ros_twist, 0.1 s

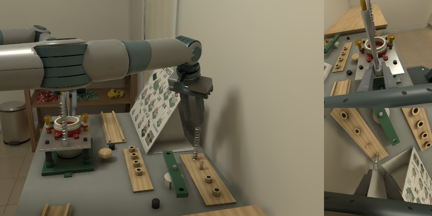R 874 -116 970, 28 29 -91, -69 72 2, 37. L 461 94 916, -1 -83 -56, -100 1 -1, 24. Base. Camera 536 -932 1326, 25 90 -35, 97 -25 4

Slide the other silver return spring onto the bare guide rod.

right_twist: {linear: {x: 0.005, y: 0.007, z: -0.005}, angular: {x: 0.00, y: 0.00, z: 0.00}}
right_gripper: {position: 0.037}
left_twist: {linear: {x: 0.002, y: 0.003, z: -0.001}, angular: {x: 0.00, y: 0.00, z: 0.00}}
left_gripper: {position: 0.014}
cmd_vel: {linear: {x: 0.000, y: 0.000}, angular: {z: 0.00}}
